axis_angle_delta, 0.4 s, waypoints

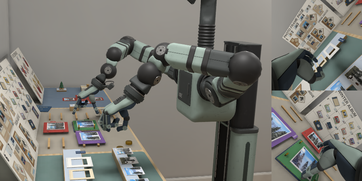R 505 -170 66, 1 2 -100, 100 1 1, 61, tips 12 -11 103, 13 89 104, 5 37 63, -8 34 56. L 469 331 134, 1 -1 -100, -100 0 -1, 9, tips 15 -24 91, 15 -55 92, 5 -37 62, -8 -34 55. Base. Camera 648 1364 469, -22 -96 -19, -97 22 3

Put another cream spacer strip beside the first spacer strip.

right position: -0.5 -0.7 0.1; rotation: 0.06 -0.04 1.00 5.1; gripper: 4.2; thumb: 0.0 1.3 -0.4; index: 0.0 -1.7 -1.0; middle: 0.0 0.1 0.0; ring: 0.0 0.0 -0.1
left position: 0.0 0.0 0.0; gripper: 0.9; thumb: 0.0 0.0 0.0; index: 0.0 0.0 0.0; middle: 0.0 0.0 0.0; ring: 0.0 0.0 0.0
base: 0.0 0.0 0.0
